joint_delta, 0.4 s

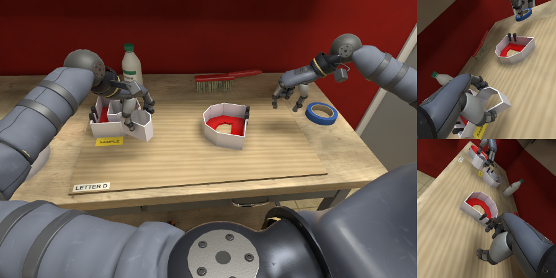R joints 70 50 -60 98 90 -70 -19, 557 -181 125, 1 0 -100, 48 88 0, 29, tips 15 17 124, 15 77 126, 6 44 72, -10 40 65, -22 40 58. L joints 77 60 -70 94 94 -62 -12, 581 258 132, 0 -4 -100, -72 70 -3, 49, tips 15 -15 124, 24 -78 125, 6 -79 125, -10 -43 56, -22 -41 51. Torso joints 709. Base. Camera -5 281 587, 69 -27 -67, -31 -95 6

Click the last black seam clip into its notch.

R457654540550591500419499t500500499i501501499m500499502r500500501l501499502 L532439444611223489989485t502478496i498513498m500511497r500500500l500500500 B500500500
